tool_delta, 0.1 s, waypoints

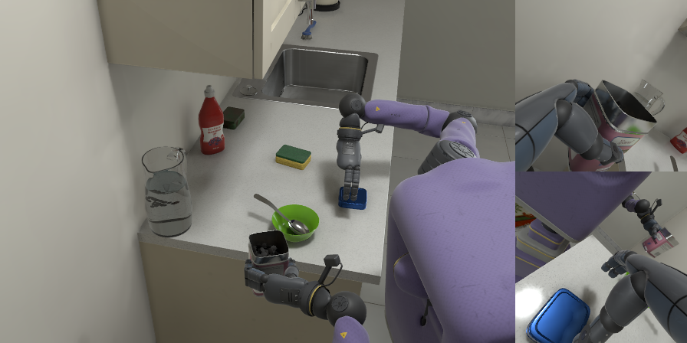R 249 850 1134, 0 100 -1, -18 -1 -98, 83, tips 17 -17 101, 26 98 103, 7 98 103. L 27 794 778, -21 29 93, 98 0 22, 67, tips 16 0 106, 26 -83 106, 7 -83 106. Camera 929, 0 58 81, 100 0 0

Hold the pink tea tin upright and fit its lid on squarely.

R508476513500500500500t500499499i500501500m500501499 L500500500501501500486t502466498i500527497m500515500
